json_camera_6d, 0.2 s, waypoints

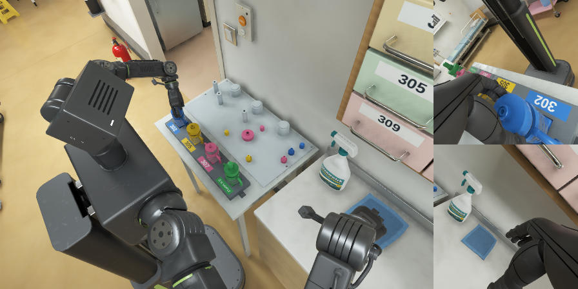R 292 187 583, 14 58 80, 79 -56 26, 81, tips 13 -10 103, 18 89 104, 3 90 105, -11 90 102, -24 88 86. L -189 -158 1277, 15 57 80, -19 -78 59, 51, tips 12 -6 105, 20 -69 105, 5 -68 105, -9 -36 47, -18 -35 43. Base. Camera 1009, -15 -58 -80
{"right": {"position": [0.292, 0.187, 0.583], "rotation": [-0.596, -0.598, 0.536, 0.790, -0.557, 0.257], "gripper": 0.081, "thumb": [0.013, -0.010, 0.103], "index": [0.018, 0.089, 0.104], "middle": [0.003, 0.090, 0.105], "ring": [-0.011, 0.090, 0.102], "little": [-0.024, 0.088, 0.086]}, "left": {"position": [-0.189, -0.158, 1.277], "rotation": [-0.971, 0.241, 0.010, -0.188, -0.782, 0.594], "gripper": 0.051, "thumb": [0.012, -0.006, 0.105], "index": [0.020, -0.069, 0.105], "middle": [0.005, -0.068, 0.105], "ring": [-0.009, -0.036, 0.047], "little": [-0.018, -0.035, 0.043]}, "base": [0.000, 0.000, 0.000]}

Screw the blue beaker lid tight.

{"right": {"position": [0.293, 0.187, 0.583], "rotation": [-0.596, -0.598, 0.536, 0.790, -0.558, 0.257], "gripper": 0.081, "thumb": [0.013, -0.010, 0.103], "index": [0.018, 0.089, 0.104], "middle": [0.003, 0.090, 0.105], "ring": [-0.011, 0.090, 0.102], "little": [-0.024, 0.088, 0.086]}, "left": {"position": [-0.189, -0.158, 1.277], "rotation": [-0.971, 0.239, 0.008, -0.188, -0.784, 0.592], "gripper": 0.036, "thumb": [0.012, -0.013, 0.105], "index": [0.020, -0.065, 0.105], "middle": [0.005, -0.064, 0.105], "ring": [-0.009, -0.035, 0.047], "little": [-0.018, -0.035, 0.043]}, "base": [0.000, 0.000, 0.000]}
